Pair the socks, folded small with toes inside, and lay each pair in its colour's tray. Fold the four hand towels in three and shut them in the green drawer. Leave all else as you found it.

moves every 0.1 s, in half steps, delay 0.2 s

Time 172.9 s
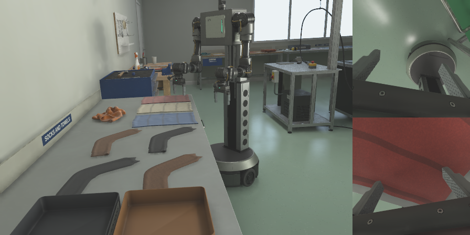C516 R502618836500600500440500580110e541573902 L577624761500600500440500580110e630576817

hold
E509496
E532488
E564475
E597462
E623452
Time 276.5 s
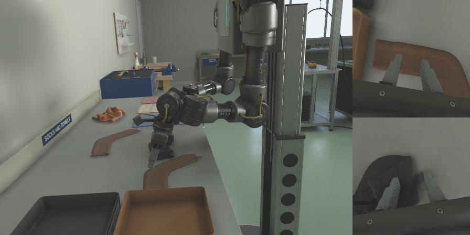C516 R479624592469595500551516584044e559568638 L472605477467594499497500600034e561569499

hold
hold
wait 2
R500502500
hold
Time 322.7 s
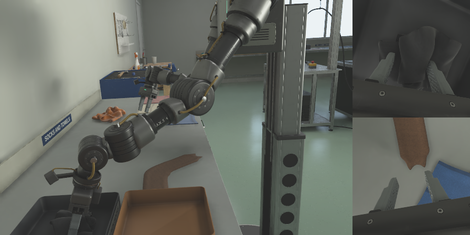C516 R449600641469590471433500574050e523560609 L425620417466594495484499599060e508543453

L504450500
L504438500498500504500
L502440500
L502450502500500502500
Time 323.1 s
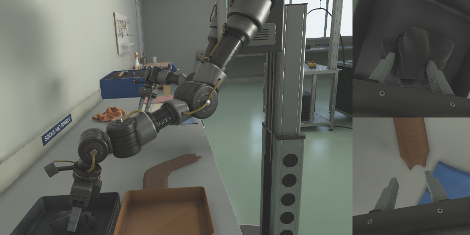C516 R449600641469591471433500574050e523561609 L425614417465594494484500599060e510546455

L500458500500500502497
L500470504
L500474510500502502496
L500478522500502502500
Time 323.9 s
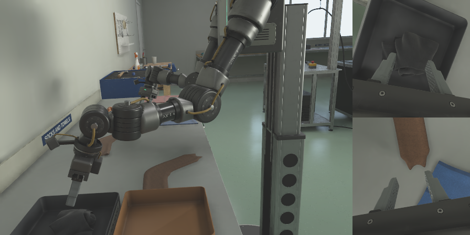C516 R449600641469590471433500574050e523560609 L425600421462592494485500599056e513550460

L498486566
L497486574
L495488580500502502497
L493490588
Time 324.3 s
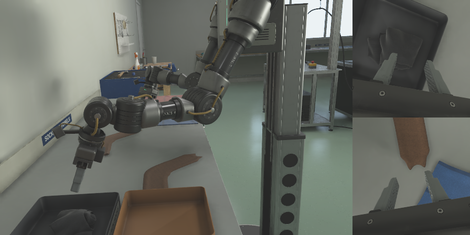C516 R449600641469591471433500574050e523560609 L425597434461592495486500599052e515554467

L495492594
L495494602
L495494606500502502496
L495498612
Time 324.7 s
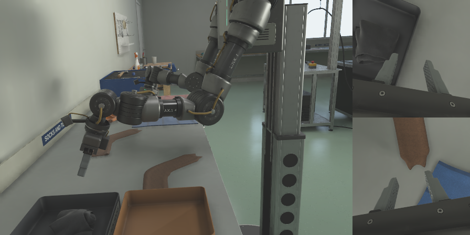C516 R449600641469591471433500574050e523560609 L424595452460592495487500599049e518557475

L493498606
L496500570
L498500528
L500500502
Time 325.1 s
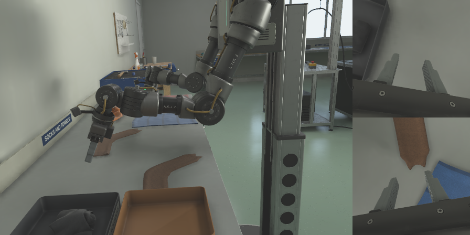C516 R449600641469590471433500574050e523560609 L423594474460591495488500599045e521559480

hold
hold
R496494500 L496494534
R490488498500500500496 L492488568500500500496
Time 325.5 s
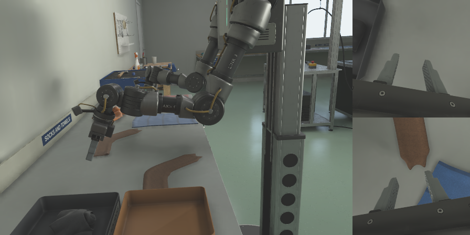C516 R449600641469591471433500574050e523560609 L423594475460591495488500599045e521559481

R486484498502500498500 L489486588
R486484498502500498494 L489486586500500500495
R488484496 L487486586
R486482494500498500500 L487488588
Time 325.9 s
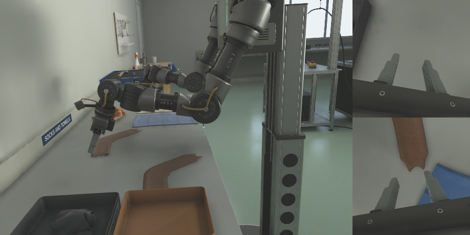C516 R447598640469591472433500574048e522560611 L421593486460591495488500599044e519559482

R486484492 L487490588
R486486492500498500496 L485490590500502500496
R486486494 L485492590
R484486494502500498500 L485494592
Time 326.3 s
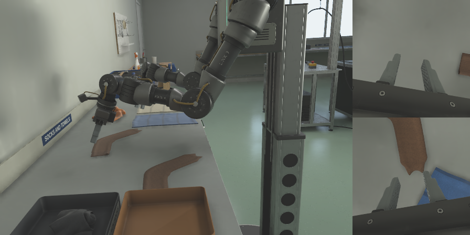C516 R444595639470591472432500573040e521560613 L418590506460591495488500599036e514556486

R484486492 L483494590
R486486492502500498495 L483494592502500498497
R486486492502500496500 L483494592
R484488490504500496500 L481494596
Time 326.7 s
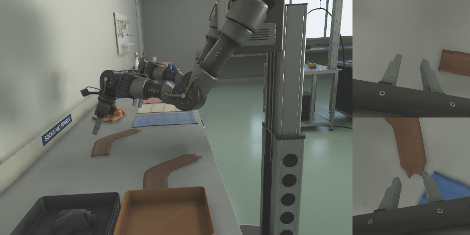C516 R441592638471592473432500573035e519559614 L415589524460591495488501599033e508551493

R484488488504498496500 L479496596500500498500
R484488488504498498495 L479496598500500498497
R482488488502500498500 L479496598500500498500
R484490488502500496500 L479496592502502498500
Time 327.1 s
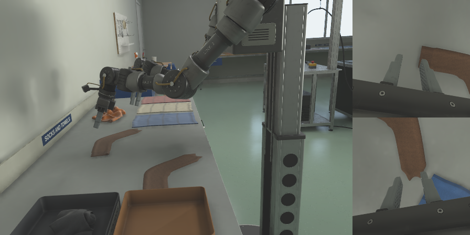C516 R438589636474593475431500573030e517558617 L411588544461592495488500599030e500544505

R490494492 L488498558
L496498522
L500500500500500500500
hold
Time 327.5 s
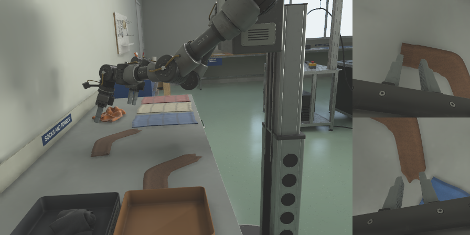C516 R435588634476594477431500573030e515557618 L408588559463593496489500599030e494532520

R500498498
hold
hold
hold
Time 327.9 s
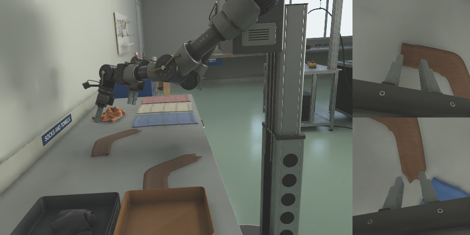C516 R435588633475594477431500573030e515557618 L408588559462593496488500599030e494531520

L500500500
hold
hold
hold
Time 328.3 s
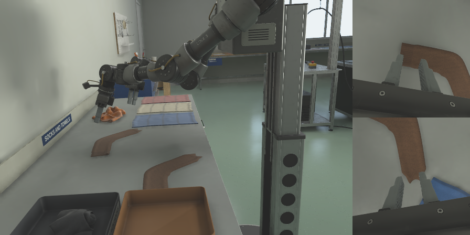C516 R435588634476594477431500573030e514556618 L408588559463593496489500599030e494531520

hold
R500508500e502508502 L500506500e498506498
R500520498e502522502 L500520500e498520498
R500536498e502538502 L500536498e500536500
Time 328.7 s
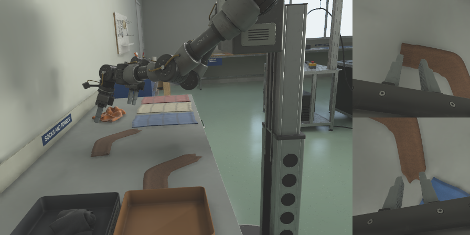C516 R435588634475594476431500573030e514556618 L408588559462593496489500599030e494531520

R500548500e502544498 L500550500e500544502
R500556502e502546496 L500556500e500544502
R500554500e502544496 L500554500e500542502
R500546500e502544498 L500546500e500542502
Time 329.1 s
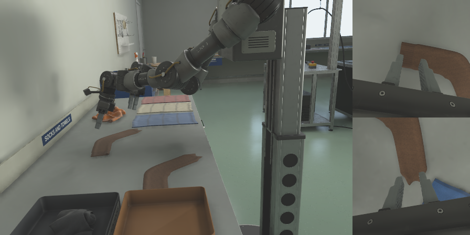C516 R435596634476594477431500573030e515563618 L408596559463593496489500599030e494537520

R502542498e502544500 L502542500e500544500
R502540500e502544502 L500540500e500544500
R500542500e500544502 L500542500e500544500
R500544500e500544500 L500544500e500544500
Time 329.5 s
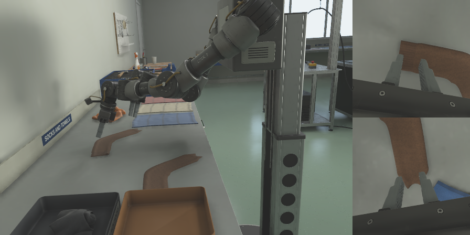C516 R435606633475594477431500573030e515572617 L408606559462593496489500599030e494546520

R500542500e500544500 L500542500e500544500
R500540500e500544502 L500540500e500544498
R500530500e500544508 L500530500e500546496
R500516500e500528506 L500516500e500530498
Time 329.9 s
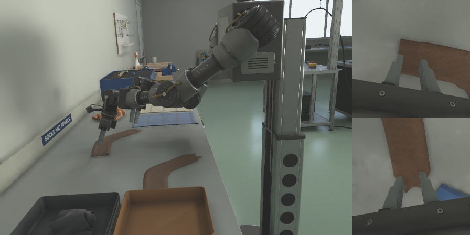C516 R435615634476594476431500573030e515581617 L408615559463593496489500599030e494555520

R500504500
hold
hold
hold
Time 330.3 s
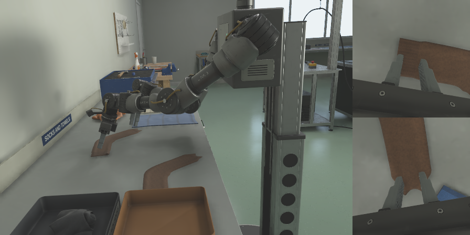C516 R435618634476594477431500573030e514587618 L407618559462593496489500599030e494561520

hold
R500502500 L500502500
R500506500 L502506500
R502510500 L502510498
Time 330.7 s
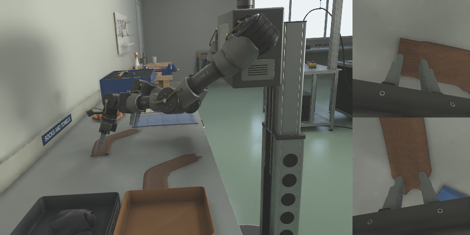C516 R435618634476594476431500573030e514586618 L408618559463593496489500599030e494561520

R502512500 L502512498
R500512500 L500512500
R500512500 L500512500
R500512500 L500512500
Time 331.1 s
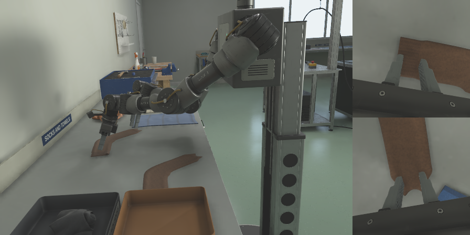C516 R435620634475594477431500573030e515587617 L408620559463593496489500599030e494561520

R502512500 L502512500
R500512500 L502512500
R500512500 L502512500e496496496
R500512500 L500512500e494494496
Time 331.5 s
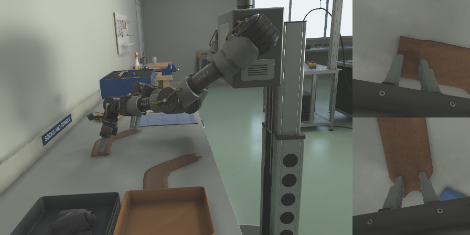C516 R435622634476594476431500573030e515587616 L408622559462593496489500599030e494561521

R502508500 L500508498500498500500e496496498
Le498500500
hold
hold
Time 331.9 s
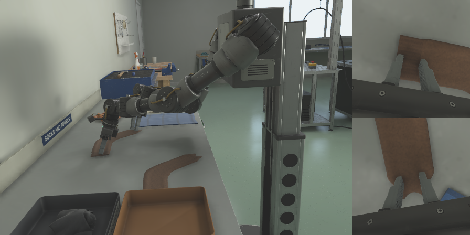C516 R435624634476594476431500573030e515587615 L408624559463593495488500599030e493560520

hold
hold
hold
R500500500
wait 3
R500502498 L500502498
R498504498 L498504498
R498506498 L498506498
R498506498 L498506500
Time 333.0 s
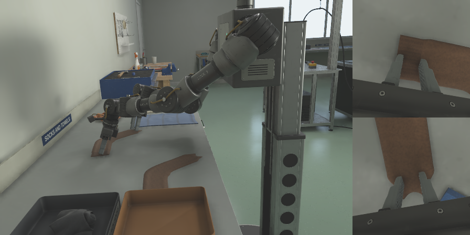C516 R435624634476594477431500573030e515587615 L408624559463593495488500599030e493560520

R500506498 L498506500
R498508498
hold
R500506500500500500500
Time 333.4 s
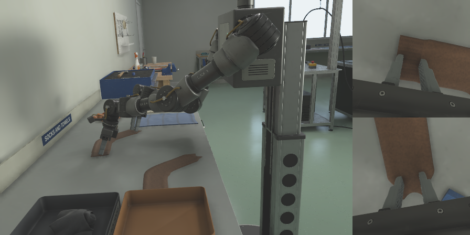C516 R435625633475594477431500573030e515586614 L408625559462593495488500599030e493559521

R500508500
R498508500500500500492 L498508502500500498492
L498506506
R498508500500500500490 L498506508500500500490
R498508500500500500491 L498506510500500500490
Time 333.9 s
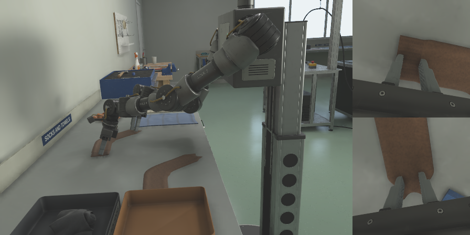C516 R435625633475594477431500573022e515586614 L408625559463593495487500599030e493559521

R500508500500500500491 L498508512500500500490
R500508500500500500493 L498508512500502500492
L498506510500502498495
L498506506500500498500
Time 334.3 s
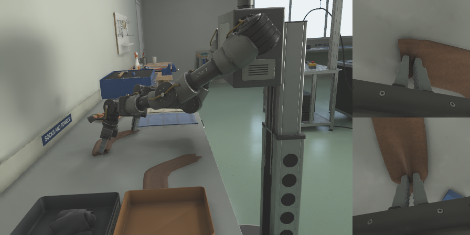C516 R435625633475594476431500573004e515586614 L407625561462593495488500599006e492556523

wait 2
L500508500
hold
R500502502 L500502500
R500490502500500498500e500486502 L500490500e502488498
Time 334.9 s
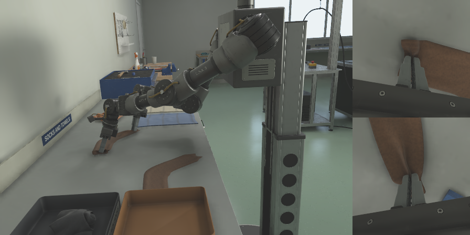C516 R435625633474594477431499573004e515586614 L407625562463593495488500599004e491554525

R500474502e500468500 L500474500e500468500
R500454500e500454500 L500454500e500456498
R502444498e500454504 L502442500e502462494
R502446498e500456504 L502446500e502464496
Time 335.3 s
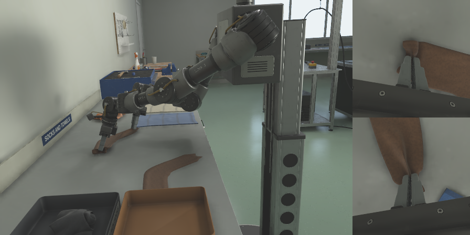C516 R435622634475594476431500572004e515584614 L407622562463593495488500599004e491552525

R500454500e500458502 L500456500e502460500
R498460500e500458500 L500460500e500458500
R500460500e500456500 L500458500e500458500
R500458500e500456500 L500456500e500458500
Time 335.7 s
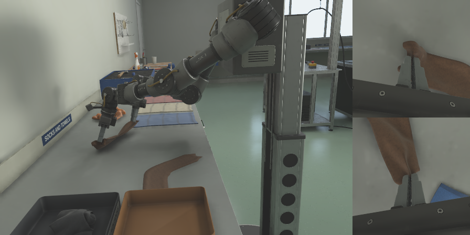C516 R435611633475594477431500573004e515575615 L407611562463593495488500599004e492544524

R502458500e500458500 L502458500e500458502
R500458500e500458500 L500458500e500458500
R500462500e502458498 L500462500e500458500
R500464500e500458496 L498464500e500456502
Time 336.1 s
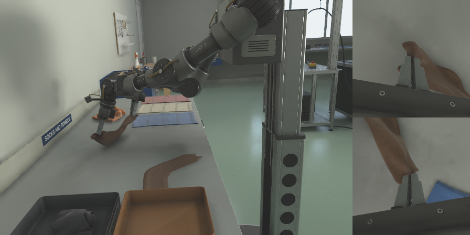C516 R435602633475594476431500573004e515566615 L407602562463593495488500599004e492535524

R500474498e500460494 L500474500e498452506
R500486500e500474494 Le498468504
Re500492498
hold
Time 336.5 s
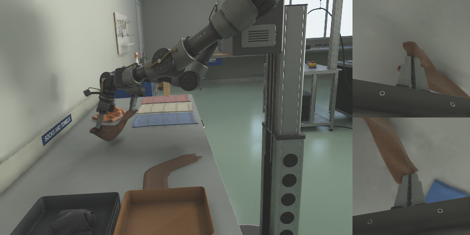C516 R435596633475594476431500573004e515558614 L407596562463593495488500599004e491526524

hold
hold
hold
hold
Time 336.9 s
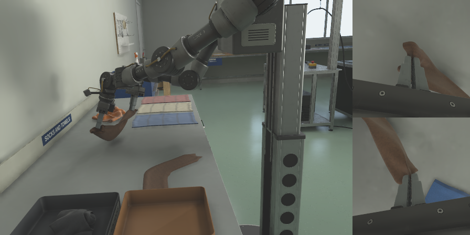C516 R435596633475594476431500572004e515557614 L407596562463593495488500599004e491525525

hold
R514496476 L512496478500500502500
R530494452498502502500 L526494454
R540492436498502504500 L538494436500502502500
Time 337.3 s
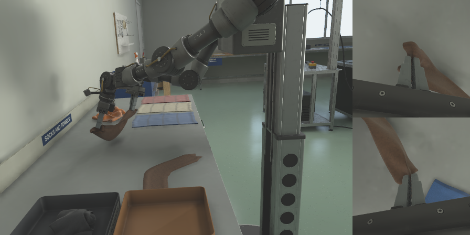C516 R435596633475594477431500573004e515557614 L407596562463593495488500599004e491525525

R542490432498502504500 L538490434
R540492434 L538494434500502502500
R538496438496502502500 L536496438500502502500
R538496438 L536498438498502502500
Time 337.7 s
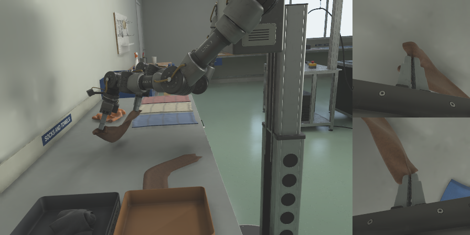C516 R443594620473593476432499573004e524561609 L414594550461592496489500599004e499541511

R540496436496502502500 L536496436
R540494434 L536496434500500502500
R540496434498500504500 L536496436500502502500
R538496436498500504500e546508492 L536498438500502502500
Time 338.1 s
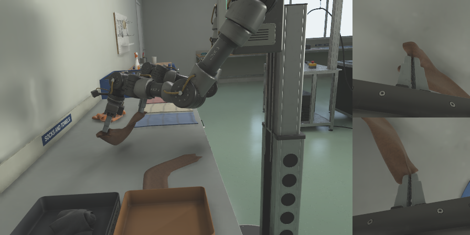C516 R451593608471592475433500575004e534565606 L421593537460592496490500599004e507551499

R538498436496502504500e544508494 L534498440
R538498438496502502500e544508498 L534500438498500502500
R540500436496502502500e544508496 L536500436
R540498434 L536500434500502502500
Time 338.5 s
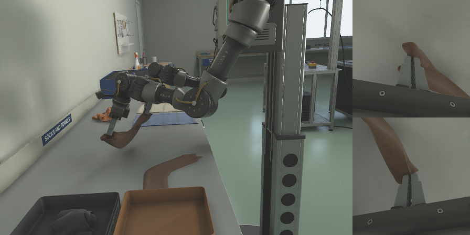C516 R459593595469591474434499575004e544567605 L429592524459591497491499600004e517557490

R542500430 L536500432
R542500428 L538500430
R543500426498502500500 L539500426
R543500424 L539502426498502502500
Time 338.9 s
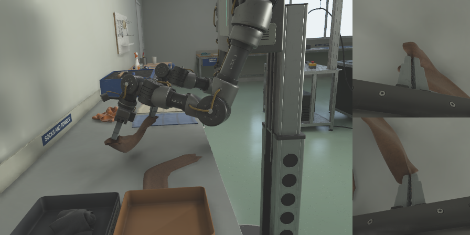C516 R467593581468591473435499576004e552568606 L436592511457590497492499600004e527562483

R543500420 L539504424
R543500422498500502500 L539502424
R543500424 L537502426500500500500
R543502428 L536504430500502500500
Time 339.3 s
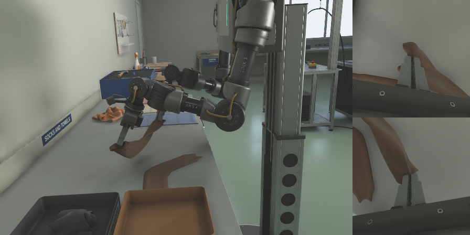C516 R476593565467591473436499577004e554569614 L444593495457590497493500600004e539566482

R538502432 L536504434
R536504438498500500500 L534504440
R534504446 L532504448
R534504454498502500500 L532506456498502500500
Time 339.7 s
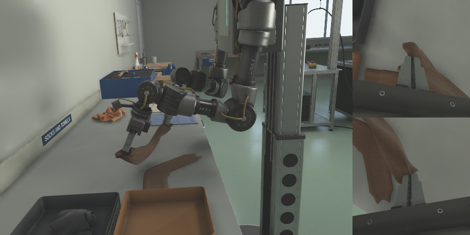C516 R484594551466590473436499577004e547568620 L452593481456590498494499600004e548568489

R532502464 L530506466
R528508476500500498500 L526510476
R524516484502500496500 L522516484500500498500
R522526488502500496500 L522526488500500496500
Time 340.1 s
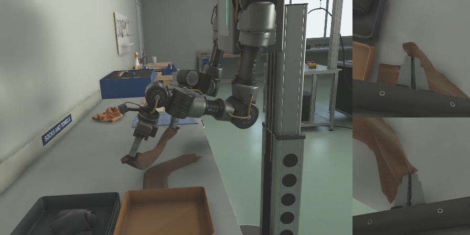C516 R491595542466590473437499578004e539567622 L458595473456590498496500600004e551568497

R522532488502500496500 L522534490500500494500
R522536490502498496500 L524538488500500494500
R524540490504498496500 L524540488500498494500
R526544488504500496500 L524544490
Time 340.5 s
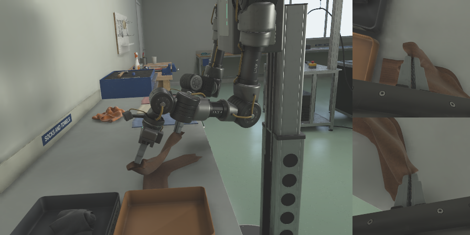C516 R495600540468591474437500578004e541567620 L462600471459591499496500600004e554569500

R524544488504500496500 L524546488500500496500
R526546488502500496500 L526544486500500496500
R528544488502500496500e540504476 L528544488500500494500
R530542488502500496500e534502478 L530542488500500494500
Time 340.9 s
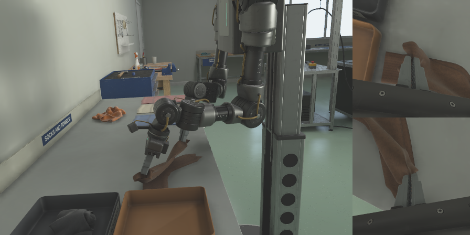C516 R500609537471593477437500577004e548568617 L467609468462592499495500600004e558569499

R526540488504500498500e526502480 L526540486500500496500
R522536490504500498500e522500482 L524536488500500496500
R520530490502500496500e518500484 L520530490500500494500
R514524492502500496500e516500486 L516524492500500494500
